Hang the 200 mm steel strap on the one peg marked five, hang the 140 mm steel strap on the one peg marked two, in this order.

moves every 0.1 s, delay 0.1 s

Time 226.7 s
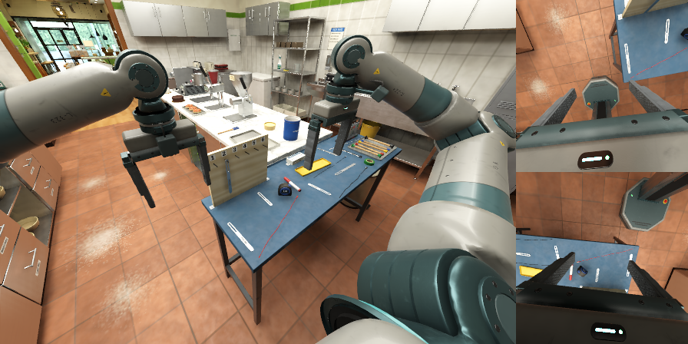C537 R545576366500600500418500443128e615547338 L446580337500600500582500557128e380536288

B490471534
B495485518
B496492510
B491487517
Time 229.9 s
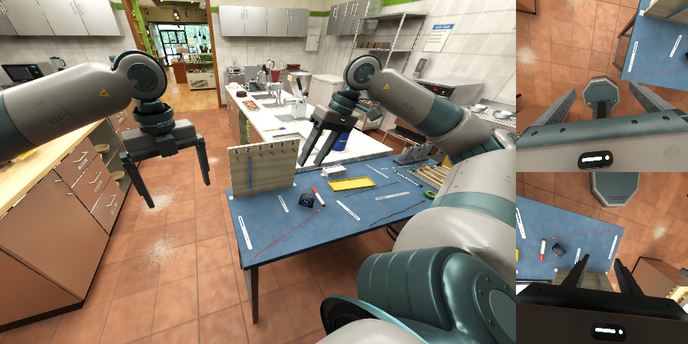C537 R535582370467594499412469464060e623554333 L446581337500600500582500557128e382536286

R475515509492517518500
R476514509492518518500
R477513510492518518500
R478513510492518518500
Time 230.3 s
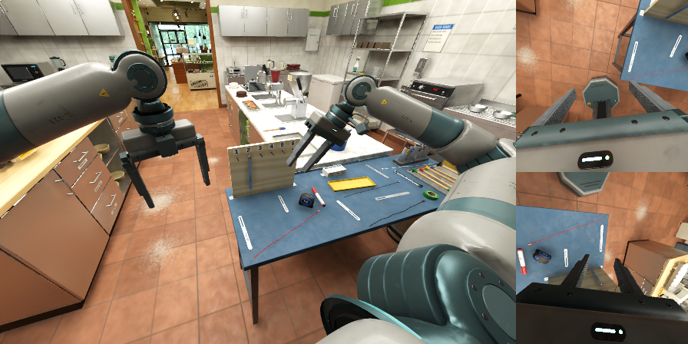C537 R527587373448586499415449485060e627557329 L446581337500600500582500557128e382536286

R478513510492518517500
R478513510492518517500
R478512510491518517500
R479512511491518517500
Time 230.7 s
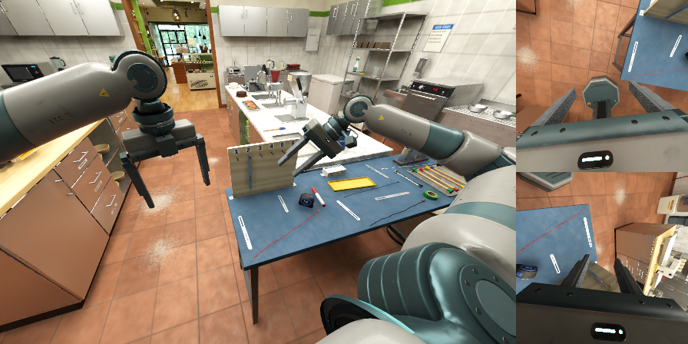C537 R519592378433574504426433506060e630560325 L446581337500600500582500557128e381536286

R480512511491518517500e504510491
R481511511491518518500e504510492
R481511511491518518500e504506493
R482511511491518517500e502505495
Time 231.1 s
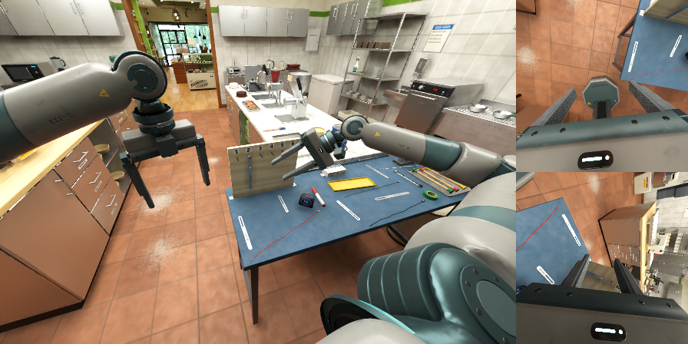C537 R513596382421561511444422527060e632563321 L446581337500600500582500557128e382536286

R483511511491518516500e502502497
R484510511491518516500
R484510511490518517500
R485510511490518517500
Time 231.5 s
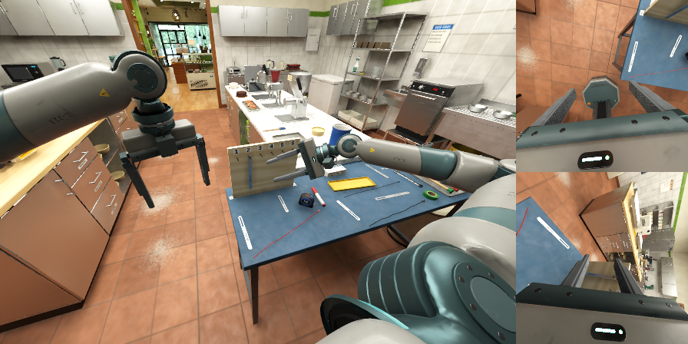C537 R507600386415547522466417545060e633564320 L446581337500600500582500557128e382536286

R486509511491517516500
R490507507493513512500
R493504503496508508500
R496501501498505504500
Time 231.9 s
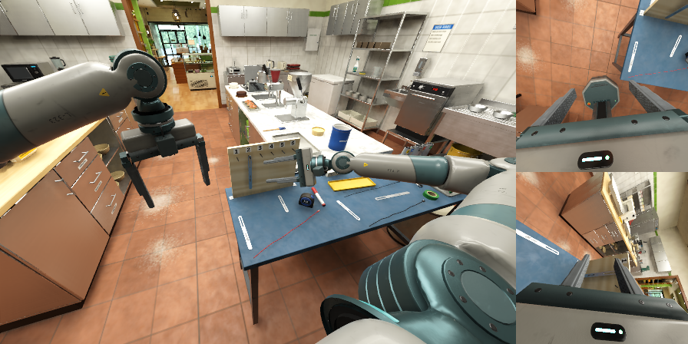C537 R503603390413535534489418557060e632563321 L446581337500600500582500557128e382536286

R498500500499503503500
R498499500499503502500
R498500500499503502500
R498500500499503502500
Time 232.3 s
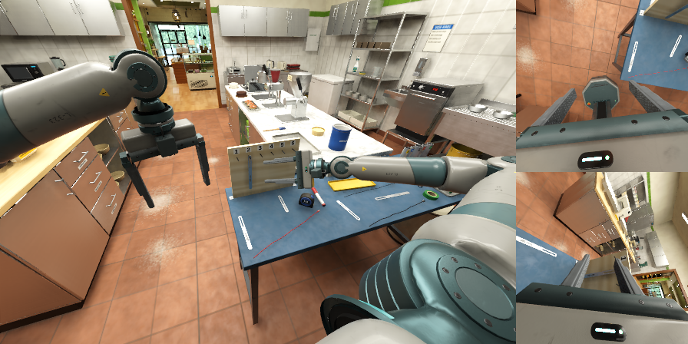C537 R503604391413533537494419558060e631562322 L446581337500600500582500557128e382536286

R498500499499502502500
R497499499499502502500
R497499498499502502500
R496499498499502502500
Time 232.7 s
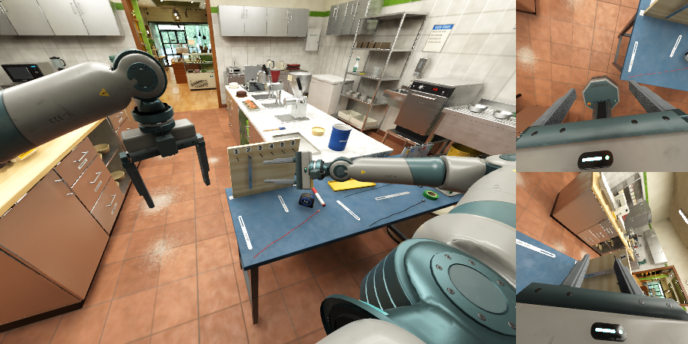C537 R502604392413531538498420560060e631561322 L446581337500600500582500557128e382536286

R497499497499501503500
R497498497499501503500
R497499498499502502500
R497500500499503502500e493481511 Le501501500
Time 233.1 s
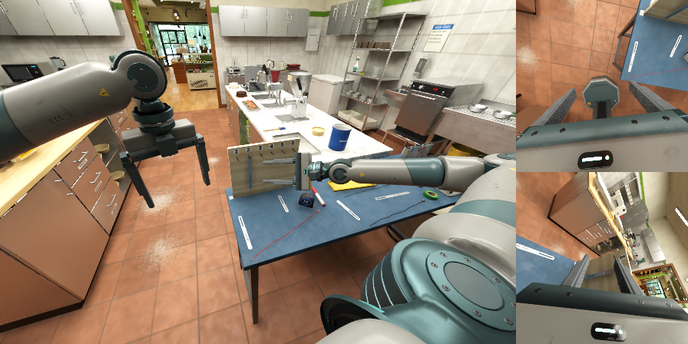C537 R502604392413529539501421561060e631561323 L446581337500600500582500557128e382536286

R495502502498505503500
R492506505495510507500
R490511508492515512500
R489514512490519516500
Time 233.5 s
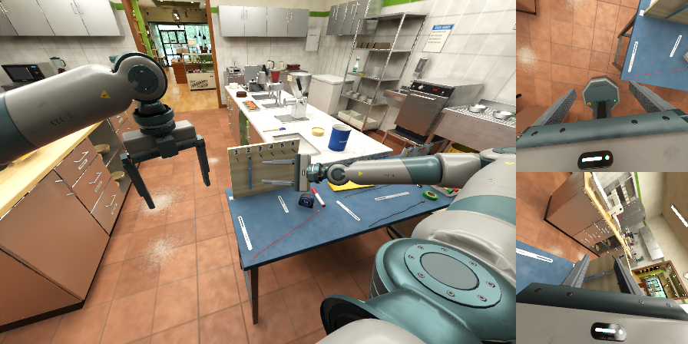C537 R500605392413526542507422562060e630558325 L446581337500600500582500557128e381537286

R491515513489520517500
R493512511490519518500
R493510509491518518500e481524521
R493510507492518518500e480529520
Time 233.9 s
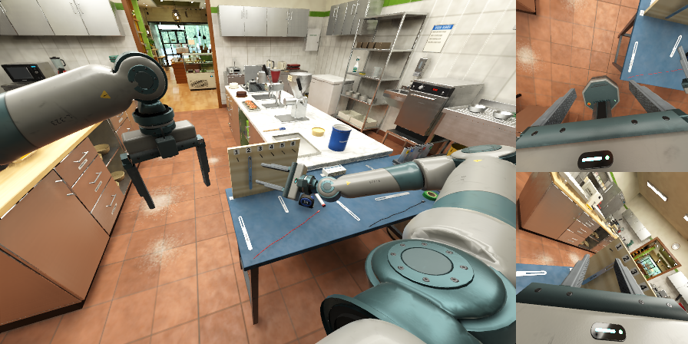C537 R497610396420515558536434566060e624561332 L446581337500600500582500557128e382537286

R494510507492517517500
R494510506492517518500
R495510506491518518500
R495509505492518518500
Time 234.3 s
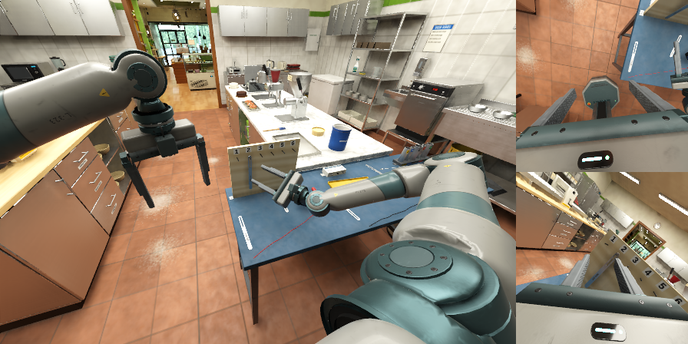C537 R495613399430505571560450562060e618569338 L446581337500600500582500557128e382536286

R496509504492518518500
R497509504493517518500
R498509503492517518500
R498509502492518517500
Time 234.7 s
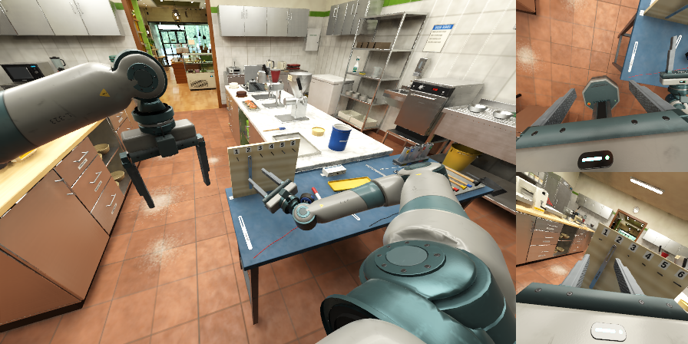C537 R494616401445499583580470552060e610581344 L446581337500600500582500557128e382536286

R498509501492518516500
R498509501492518515500e466533512
R499507501493516514500
R499506500494513511500
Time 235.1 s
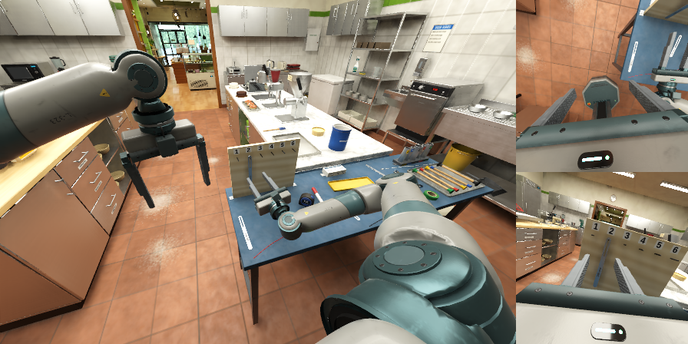C537 R494619403463499593592490537060e600592348 L446581337500600500582500557128e382536286

R500504499496509508500
R500502498 L500499498
R500500498499503502500
hold
